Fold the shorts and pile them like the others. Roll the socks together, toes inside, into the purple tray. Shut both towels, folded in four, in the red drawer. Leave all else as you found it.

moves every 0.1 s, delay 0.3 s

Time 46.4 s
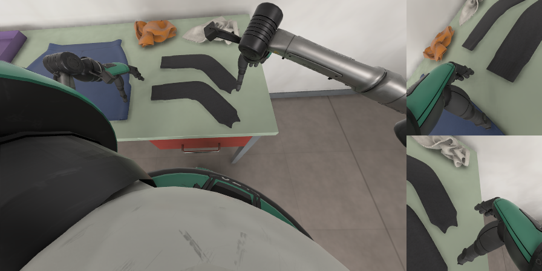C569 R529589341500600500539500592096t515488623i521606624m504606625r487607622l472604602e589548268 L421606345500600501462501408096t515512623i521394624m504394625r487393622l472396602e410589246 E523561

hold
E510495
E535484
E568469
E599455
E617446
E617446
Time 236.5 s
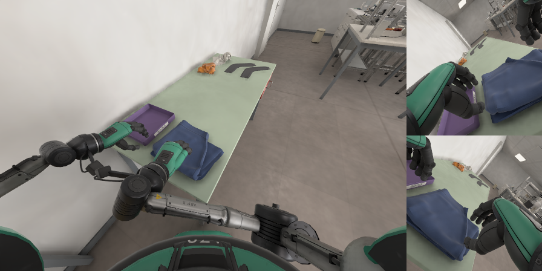C549 R476599312511592537528461588037t515521624i521573625m504573625r487573621l472576609e541598262 L440599332527588539450547427038t515480625i521427625m504427625r487427621l472424609e375559223 E500546

B503455529
R504500501500500500500 B504448534
B504443538
B504439540
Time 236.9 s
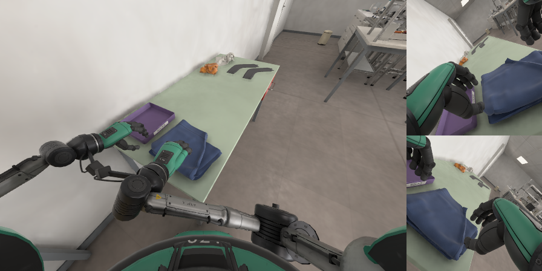C549 R476599312512592537528461588037t515521624i521573625m504573625r487573621l472576609e542598262 L440599332527588539450547427038t515480625i521427625m504427625r487427621l472424609e377559223 E500546

B505437541
B505437541
B504440539
B504444536
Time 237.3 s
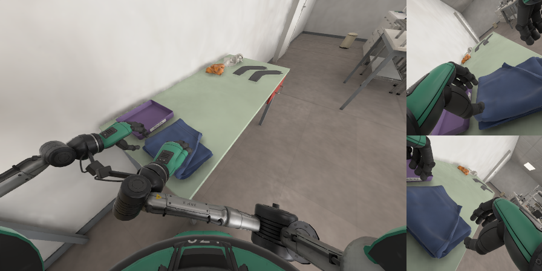C549 R476599312512592537528461587037t515521624i521573625m504573625r487573621l472576609e542598262 L440599332527588539450547427038t515480625i521427625m504427625r487427621l472424609e376559223 E500546

R498500500 B503451532
B502459527
B502469520
B501479513
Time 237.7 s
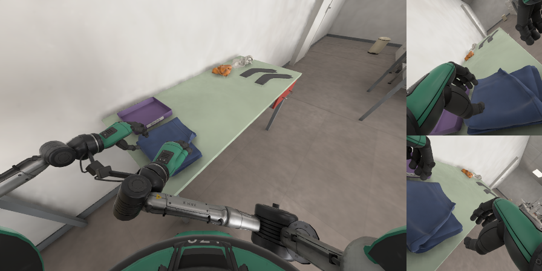C549 R476599312512592537528461587037t515521624i521573625m504573625r487573621l472576609e540598262 L439599332526588539450547427038t515480625i521427625m504427625r487427621l472424609e375559223 E500546

B500490506
B501496502
B502497502
B503493503
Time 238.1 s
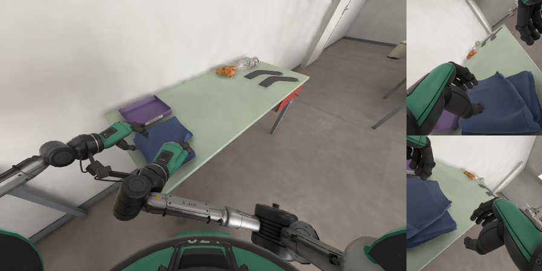C549 R476599312512592537528461587037t515521624i521573625m504573625r487573621l472576609e540598262 L439599332526588539450547427038t515480625i521427625m504427625r487427621l472424609e374559223 E500546

B504489503
B506485504
B507482506
B509479507
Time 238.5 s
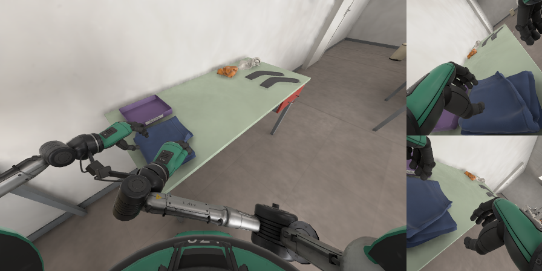C549 R476599312512592537528461588037t515521624i521573625m504573625r487573621l472576609e542598262 L440599332527588539450547427038t515480625i521427625m504427625r487427621l472424609e377559223 E500546

B510476508
B512472509
B513469510
B514466511
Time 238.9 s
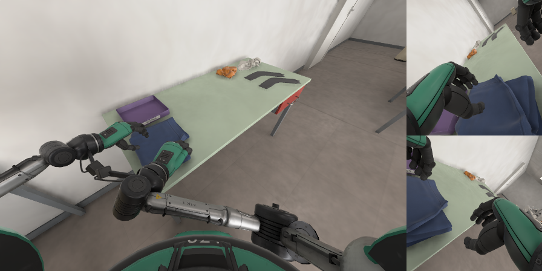C549 R476599312512592537528461587037t515521624i521573625m504573625r487573621l472576609e541598262 L440599332527588539450547427038t515480625i521427625m504427625r487427621l472424609e375559223 E500546

B515462512
B517459513
B518457514
B519454515
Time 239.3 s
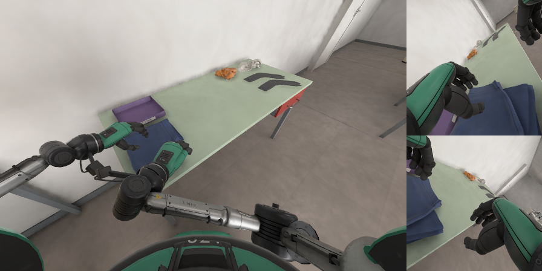C549 R476599312512592537528461587037t515521624i521573625m504573625r487573621l472576609e541598262 L440599332527588539450547427038t515480625i521427625m504427625r487427621l472424609e375559223 E500546

B521451516
B522449517
B522447518
B523444518
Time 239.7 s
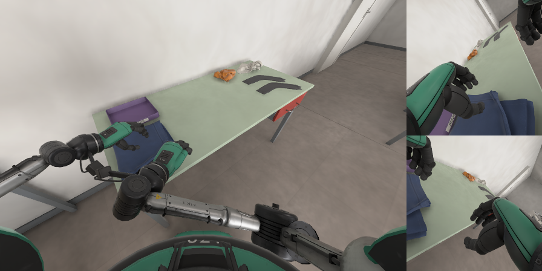C549 R476599312512592537528461587037t515521624i521573625m504573625r487573621l472576609e544598263 L440599332527588539450547427038t515480625i521427625m504427625r487427621l472424609e378559223 E500546

B525442519
B526440520
B526438520
B527436521
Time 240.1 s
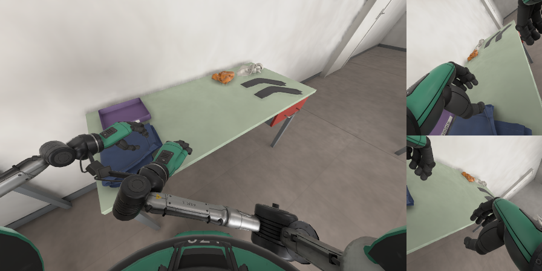C549 R476599312512592537528461587037t515521624i521573625m504573625r487573621l472576609e544598263 L440599332527588539450547427038t515480625i521427625m504427625r487427621l472424609e379559223 E500546

B528435521
B528433522
B529432522
B530430523
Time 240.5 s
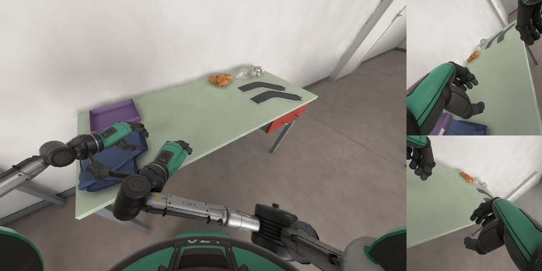C549 R476599312512592537528461587037t515521624i521573625m504573625r487573621l472576609e541598262 L440599332527588539450547427038t515480625i521427625m504427625r487427621l472424609e376559223 E500546

B530429523
B530429524
B531429524
B531428524
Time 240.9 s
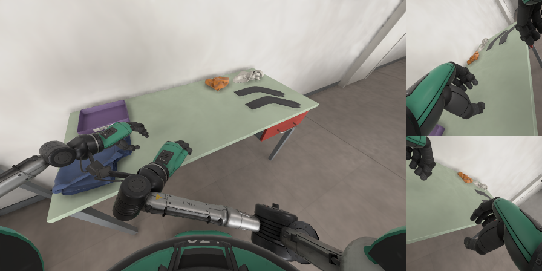C549 R476599312512592537528461587037t515521624i521573625m504573625r487573621l472576609e541598262 L440599332527588539450547427038t515480625i521427625m504427625r487427621l472424609e375559223 E500546

B531427523
B531427524
B531426524
B531427524
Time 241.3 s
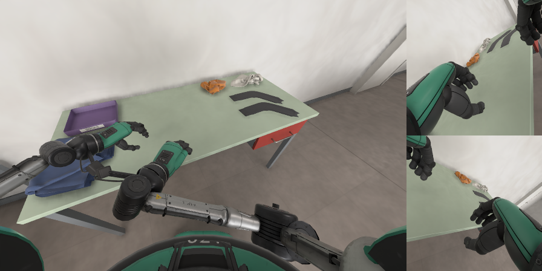C549 R476599312512592537528461587037t515521624i521573625m504573625r487573621l472576609e541598262 L440599332527588539450547427038t515480625i521427625m504427625r487427621l472424609e376559223 E500546

B531427524
B531428524
B531428523
B530429523
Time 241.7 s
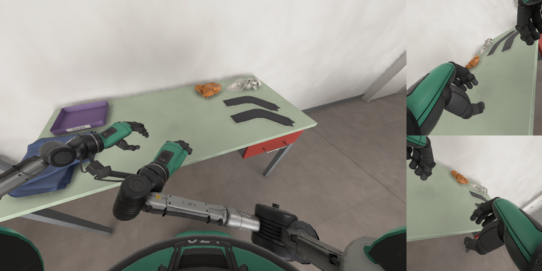C549 R476599312512592537528461587037t515521624i521573625m504573625r487573621l472576609e541598262 L439599332526588539450547427038t515480625i521427625m504427625r487427621l472424609e375559223 E500546

B530430523
B529431523
B529432522
B528434522
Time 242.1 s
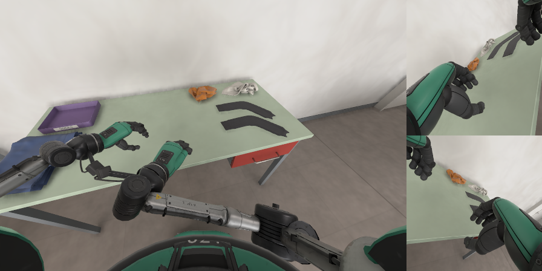C549 R476599312512592537528461587037t515521624i521573625m504573625r487573621l472576609e545598264 L440599332527588539450547427038t515480625i521427625m504427625r487427621l472424609e379559223 E500546

B528435521
B527437521
B526439520
B525441519
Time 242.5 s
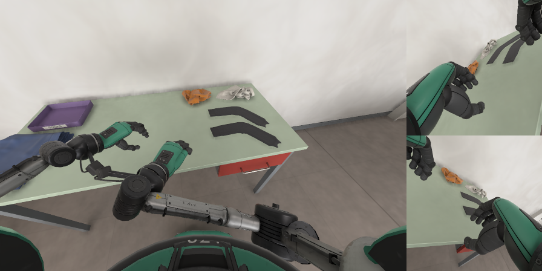C549 R476599312512592537528461587037t515521624i521573625m504573625r487573621l472576609e541598262 L439599332526588539450547427038t515480625i521427625m504427625r487427621l472424609e375559223 E500546

B524442518
B523445518
B522448518
B521450517
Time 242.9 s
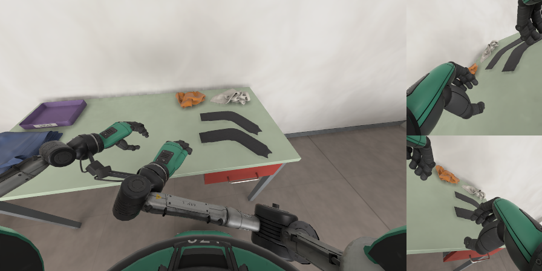C549 R476599312512592537528461588037t515521624i521573625m504573625r487573621l472576609e541598262 L439599332526588539450547427038t515480625i521427625m504427625r487427621l472424609e375559222 E500546

L499500500 B520452515
B519455514
B517458514
B516461513
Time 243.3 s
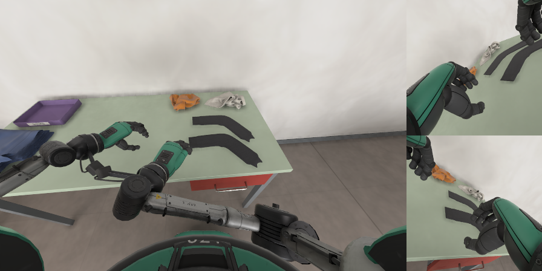C549 R476599312512592537528461588037t515521624i521573625m504573625r487573621l472576609e541598262 L439599332526588539450547427038t515480625i521427625m504427625r487427621l472424609e375559222 E500546

B515464512
B514467511
B512470510
B511473509
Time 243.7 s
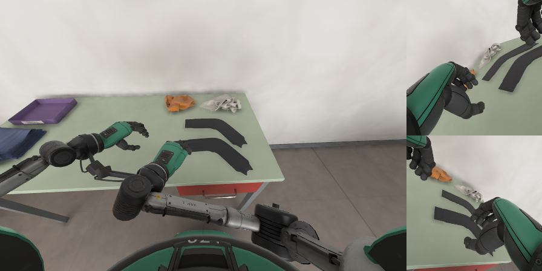C549 R476599312512592537528461588037t515521624i521573625m504573625r487573621l472576609e541598261 L439599332526588539450547427038t515480625i521427625m504427625r487427621l472424609e375559222 E500546

B510476508
B508479506
B507483505
B506487504
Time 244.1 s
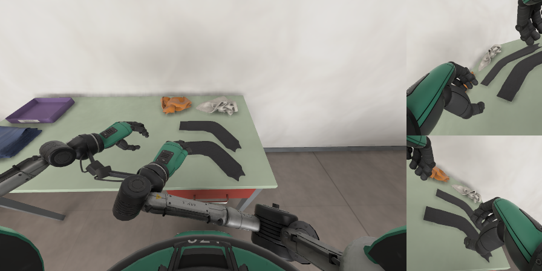C549 R476599312512592537528461588037t515521624i521573625m504573625r487573621l472576609e541598261 L440599332526588539450547427038t515480625i521427625m504427625r487427621l472424609e375559222 E500546

B504490503
B502493502
hold
hold
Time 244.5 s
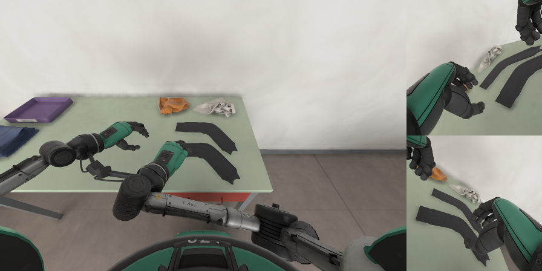C549 R476599312512592537528461588037t515521624i521573625m504573625r487573621l472576609e541598262 L439599332526588539450547427038t515480625i521427625m504427625r487427621l472424609e375559223 E500546

hold
hold
hold
hold
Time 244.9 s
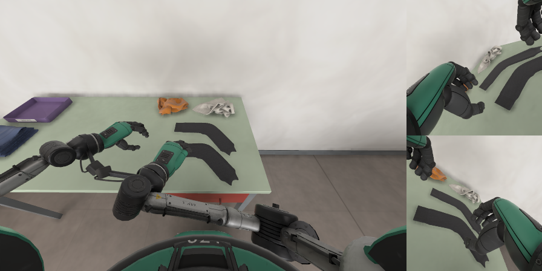C549 R476599312512592537528461588037t515521624i521573625m504573625r487573621l472576609e541598262 L439599332526588539450547427038t515480625i521427625m504427625r487427621l472424609e375559223 E500546

R505501504499501500500t500496500i500503500m500503500r500503500l500503500 L504500506499498501500t500503500i500497500m500497500r500497500l500497500
R510502509498503501500 L506502513498497501500
R517504516498505502500t500497500e510499506 L510504522496495501500
R521505521497506502500e512498507 L513506528495493502500
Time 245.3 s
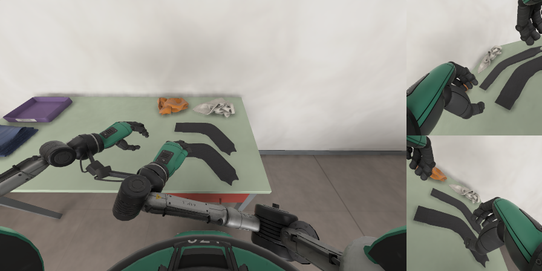C549 R476599312512592537528461588037t515521624i521573625m504573625r487573621l472576609e541598262 L440599332527588539450547427038t515480625i521427625m504427625r487427621l472424609e375559223 E500546

R524506524496507502500e511499505 L516506532495492502500
R525507523496508502500e510500502 L517506532495492502500
R525509523496508502500 L516508531495492503500
R524509523496508502500 L515509531495491503500
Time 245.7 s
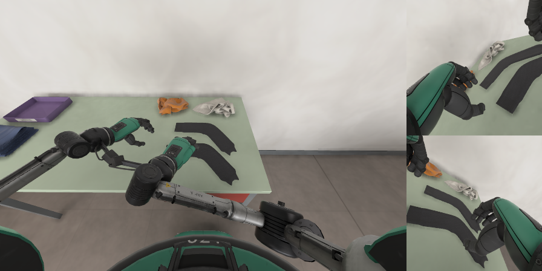C549 R482601318512593534535464587044t515517624i521576625m504576625r487576621l472578609e545598263 L443601340522591535454542421043t515482625i521424625m504424625r487424621l472422609e379568232 E500546

R524510523496508502500e510498505 L515510531494491503500
R525511522497508502500e512497507 L514510531494492503500
R525510522497508502500e511497506 L514511530495492503500
R524511522496507502500 L514512529495491502500
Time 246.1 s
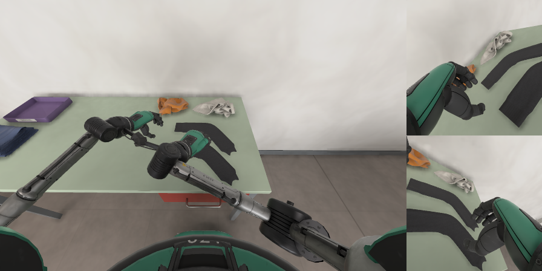C549 R492604327513596526545471584044t515517624i521576625m504576625r487576621l472579609e549598264 L449604354515594530463534413043t515482625i521424625m504424625r487424621l472422609e391582246 E500546

R523511522496507502500 L513512528495491502500
R523513521496508502500 L512512528495492503500
R523513522497508503500 L511513528495492503500
R524513522497508503500 L511514528495493502500
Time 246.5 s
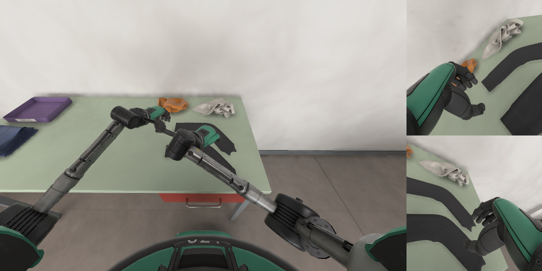C549 R503609336512597519555477580044t515517624i521576625m504576625r487576621l472579609e553597266 L455609366508597523473525407043t515482625i521424625m504424625r487424621l472422609e403587260 E500546

R526513523497509503500 L511515529495493501500
R528514524496509504500 L510516531495494501500
R529516525496509504500 L510517532495494501500
R528517525497509504500 L510519531495494501500
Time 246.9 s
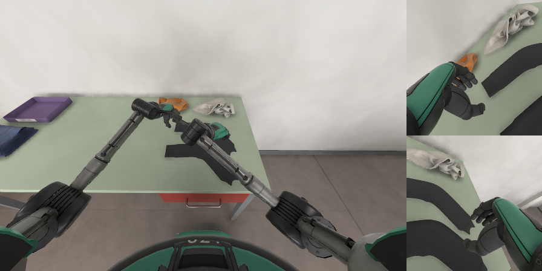C549 R513615345510599512565484574044t515517624i521576625m504576625r487576621l472579609e554596267 L459615378503599516483516403043t515482625i521424625m504424625r487424621l472422609e416587272 E500546

R525518522497509504500 L510520528495495500500
R521520519497509504500 L508521524495495500500
R515521514497509504500 L505522517495494500500
R510523508498508503500e497496506 L503524510496495501500
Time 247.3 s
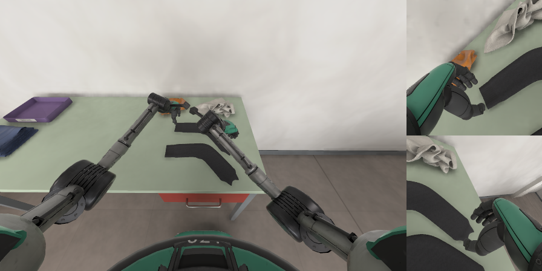C549 R524622355506600506575492566044t515517624i521576625m504576625r487576621l472579609e555594270 L464622391501600508491508401043t515482625i521424625m504424625r487424621l472422609e429581284 E500546

R505524503499505502500e499498503 L501525504498497500500
R502524501e499501499 L500525500
R499520500 L500521499
R499515499 L500516499
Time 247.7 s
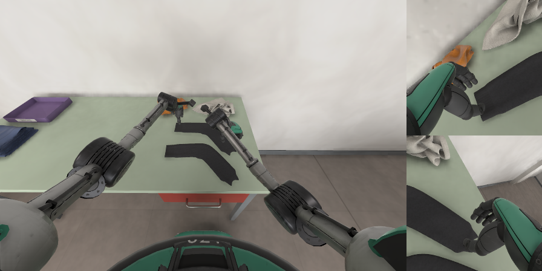C549 R531631361500600500583500556044t515517624i521576625m504576625r487576621l472579609e553592273 L466630399500600500499500400043t515482625i521424625m504424625r487424621l472422609e442571293 E500546

R500508499 L500508500
hold
R500500500
hold
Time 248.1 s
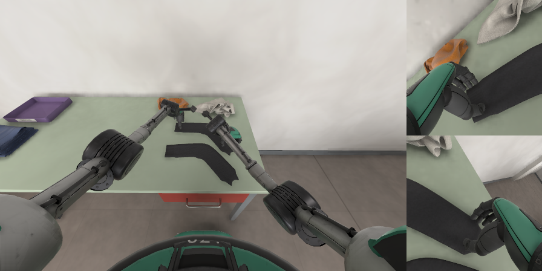C549 R531640362500600500584500554044t515517624i521576625m504576625r487576621l472579609e553593273 L466639399500600500499500400043t515482625i521424625m504424625r487424621l472422609e447567295 E500546

hold
R500501500 L500502500
R500503500 L500504499
R499504499 L500504499
R499504499 L500504499
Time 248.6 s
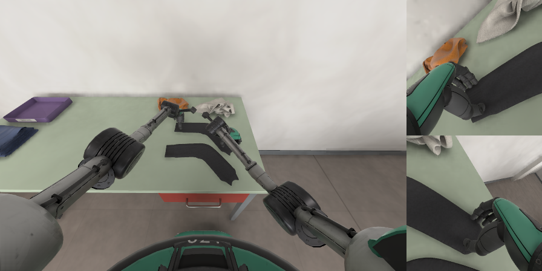C549 R531641362500600500584500554044t515517624i521576625m504576625r487576621l472579609e553593273 L466640399500600500500500400043t515482625i521424625m504424625r487424621l472422609e448567295 E500546

R499504499 L500503499
R499504500 L500504499
hold
hold
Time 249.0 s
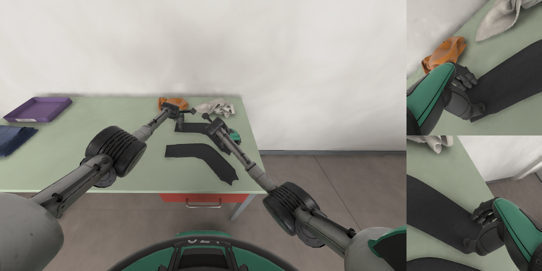C549 R531642361500600500584500554044t515517624i521576625m504576625r487576621l472579609e552593272 L466642399500600500499500400043t515482625i521424625m504424625r487424621l472422609e450565296 E500546

R500500500
hold
hold
hold
Lm501499501
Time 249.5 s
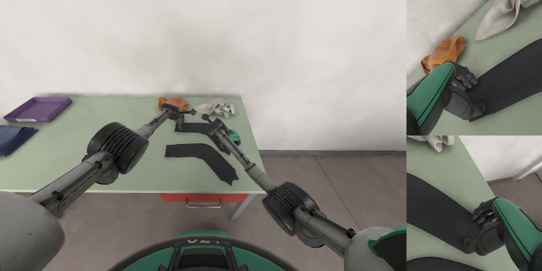C549 R531643361500600500584500554044t515517624i521576625m504576625r487576621l472579609e552593272 L466642399500600500499500400043t515483625i521424625m504424625r487424621l472422609e451564297 E500546

Li501500501
R501500501
L500502499e497504498
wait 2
Lm499499500
Rt500501500 Lt500499500i500502500m499501500l500502500
Rt500505500i500495500m500496500r500495500l500495500 Lt500494500i499507500m500505500r500505500l500506500
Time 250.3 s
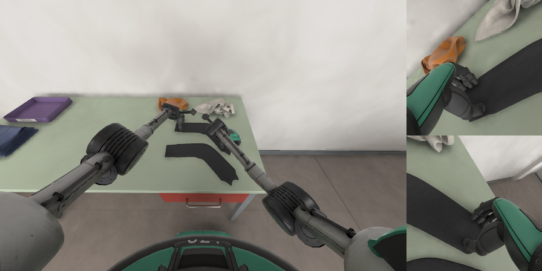C549 R531643362500600500584500554044t515517624i521576625m504576625r487576621l472579609e552593273 L466642399500600501499501400044t515483625i522424626m505424626r487424621l472422609e451564296 E500546

Ll500506500
Rt500505500m500496500r500495500l500495500 Lt500495500i500508499m500505500r500505500l500506500
Rt500504500i500496500m500496500r500495500l500495500 Lt500495500i500508499m500505500r500505500l500505500
Rt500504500i500496500m500496500l500495500 Lt500495500i500507500m500505500l500505500
Rt500504500i500496500m500496500r500496500l500495500 Lt500495500i500505500m500505500r500504500l500505500
Rt500504500i500496500m500496500r500496500l500495500 Lt500494500i500505500m500505500r500504500l500505500
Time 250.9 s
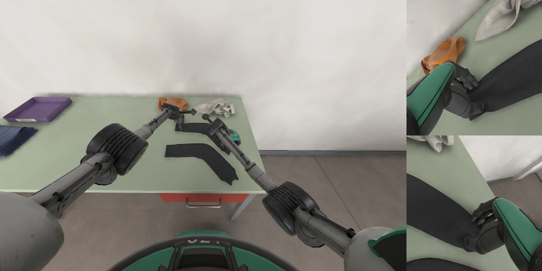C549 R531643362500600500584500554036t515522624i521572625m504573625r487572621l472574609e552593273 L466642399500600501499501400034t515478625i521430626m504428625r487428621l472427609e450564296 E500546

Rt500504500i500496500m500496500r500496500l501495500 Lt500494500i500506500m500505500r500504500l500505500
Rt500504500i500496500m500496500r500496500l501494500 Lt500494500i500505500m500505500r500504500l500505500
Rt500505500i500496500m500496500r500495500l500495500 Lt500494500i500506500m500505500r500504500l500505500
Ri500496500m500496500r500495500l500495500 Lt500494500i500506500m500505500r500504500l500505500
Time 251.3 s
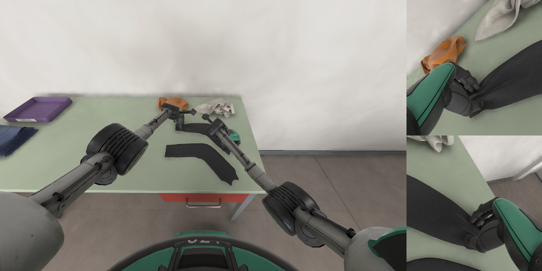C549 R531643362500600500584500554025t515527624i521567625m504567625r487566621l472567609e552593273 L466642399500600501499501400020t515472625i521439625m504436625r487434621l472435609e450564296 E500546

Rt500505500i500495500m500496500r500495500l500495500 Lt500493500i500506500m500505500r500505500l501505500
Rt500505500i500495500m500496500r500495500l500495500 Lt500493500i500507499m500505500r500505500l501505500
Rt500505500i500495500m500496500r500495500l500495500 Lt500492499i500507498m500506500r500505500l500505500
Rt500505500i500495500m500496500r500495500l500494500 Lt501495498m500506499r500505500l500505500
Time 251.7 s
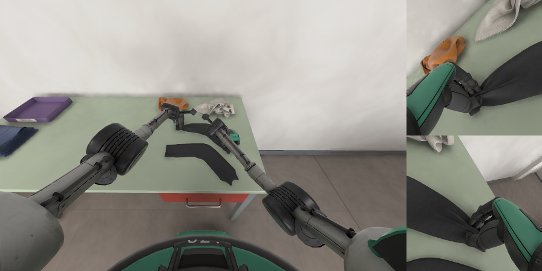C549 R531643362500600500584500554015t515532624i521561625m504562625r487560621l472560609e552593273 L466642399500600500499500400007t515466625i521445626m504442625r487439621l472441609e451564296 E500546

Rt500505500i500495500m500496500r500495500l500494500 Lt501496498i500503499m500507499r500505500l500505500
Rt499506500i500494500m500495500r500495500 Lt501494498i499503499m500505499r500505500
Rt499507500i500493499m500495500r500495500 Lt502476492i498512496m500505497r500506500
R500501500t500508499i500492498m500495500 Lt505460482i497520491m501508495
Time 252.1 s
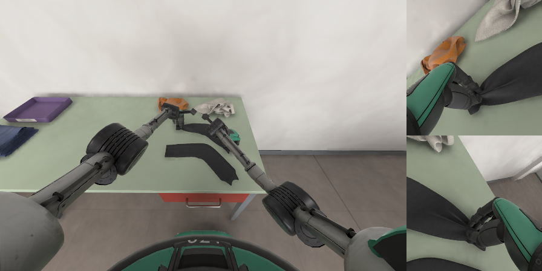C549 R531643362500600500584500554005t516537625i521556626m504557625r487554622l472553609e552593273 L466642399500600500499500400002t514464626i522448626m504447626r487446622l472448609e450564297 E500546

Rt500504499m500494500 Lt507452472i497526486m501511492
Rt500504498i499496499m500494499 Lt507453472
Rt501524491i498487495m500495496 Lt507453472m501512493
Rt504541481i497479490m501491494
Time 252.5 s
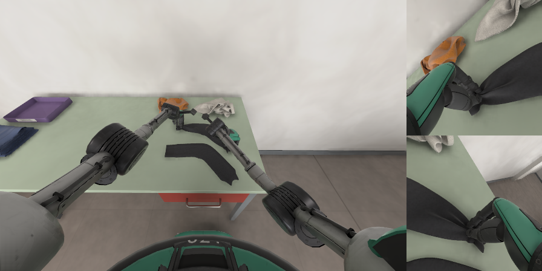C549 R531643362499600500584500554000t515538626i522553626m504553626r487548622l472549609e552593273 L466642399500600500499500400000t514464625i521449626m504449626r487452622l473451609e451564297 E500546

Rt506551471i496474486m501488492
Rm501488493 Li496529485
Rt506547472 Lm503510495
hold
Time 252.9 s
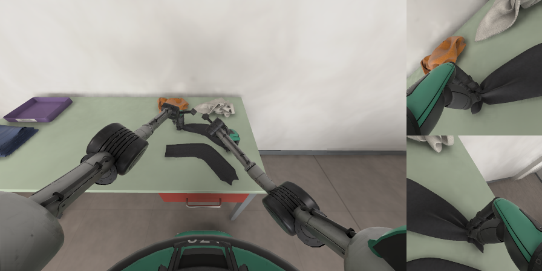C549 R531643362499600500584500554000t515539626i522551626m504550625r487547622l472549609e552593273 L466642399501600500499500400000t515460625i522447626m502451624r487453622l473451609e451564297 E500546

hold
Lt507455473
hold
hold
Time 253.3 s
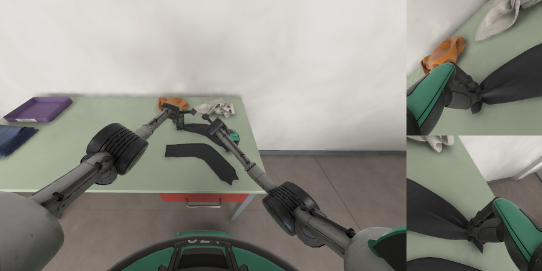C549 R531643362499600500584500554000t515542625i522552626m503551625r487547622l472549609e552593273 L466642399501600500499500400000t515460625i522447626m502451624r487453622l473451609e451564297 E500546

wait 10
R500495500 L499497500
R500489500 L500490499
R500480501 L501482499
R499474501 L501475498
R500472500 L501473498
R500475500 L501475498
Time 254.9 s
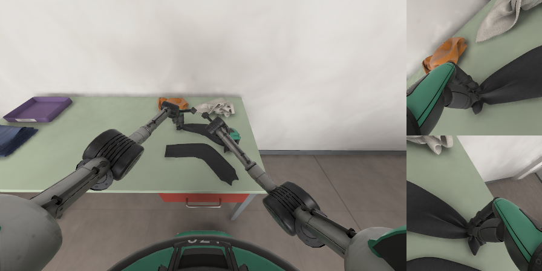C549 R531641361499600500584500554000t515542625i522552626m503551625r487547622l472549609e552593272 L466640398500600500500500400000t515459625i522446627m502451624r487453622l473451609e447568295 E500546

R500480500 L501480499
R500486500 L501486499
R500493500
L500498500
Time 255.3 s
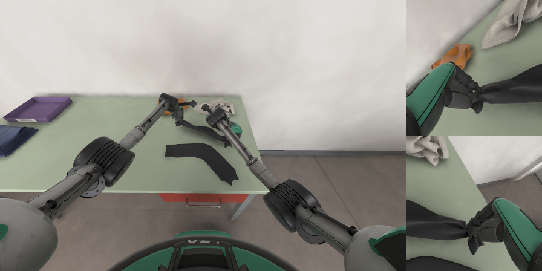C549 R531629362499600500584500554000t514543625i522552626m503551625r487547622l472549609e553592274 L467629398500600501500501400000t515459625i522446627m502451624r487453622l473451609e441572293 E500546

hold
hold
hold
hold
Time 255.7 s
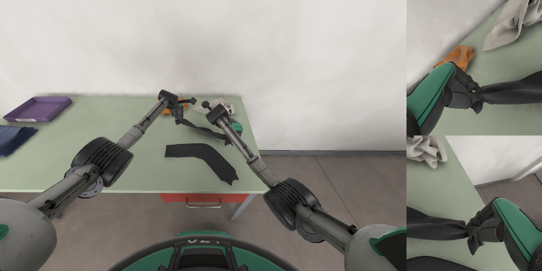C549 R531627362499600500584500554000t514543625i522552626m503551625r487547622l472549609e553591274 L467626397500600500500500400000t515459625i522446627m502451624r487453622l473451609e440572292 E500546

hold
hold
hold
hold
R500499500
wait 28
R500500499 L500499499
R499498496 L499498496
R497496492 L498496491
R496495486 L496495485
R495494482 L496494481
R496494480e506506491 L496494478
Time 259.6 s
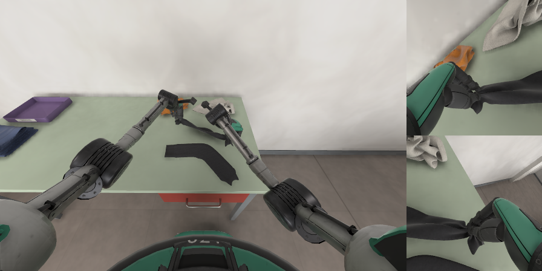C549 R530626361499600500584500554000t514543625i522552626m503551625r487547622l472549609e553592274 L467626396500600500500500400000t515459625i522446627m502451624r487453622l473451609e439572292 E500546

R497495480 L497495478
R498496480499499500500 L498497478m503510494
R498497480 L499498478
R499498481 L499498477
